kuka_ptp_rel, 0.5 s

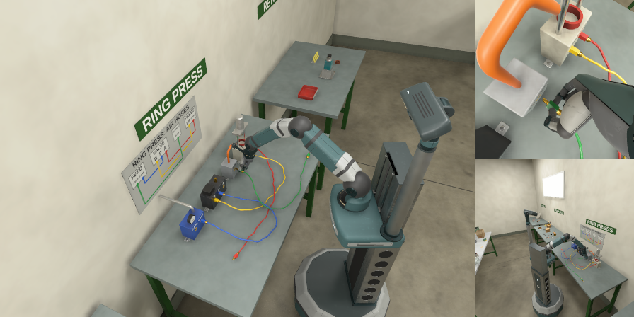R joints 37 52 84 31 85, 585 -347 48, 46 40 -79, -31 -76 -57, 4, tips 18 34 107, 18 59 108, 6 46 63. Torso joints 661. Base. Camera 453 1008 1473, 7 -71 -70, -100 -4 -7

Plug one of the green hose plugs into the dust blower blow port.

PTP_REL {A1 0.15, A2 1.97, A3 -5.05, A4 6.83, A5 -3.71}
GRIP(0.0)
SET_thumb({thumb_x 0.3, thumb_y -0.9, thumb_z 1.0})
SET_index({index_x 0.4, index_y 0.3, index_z 1.3})
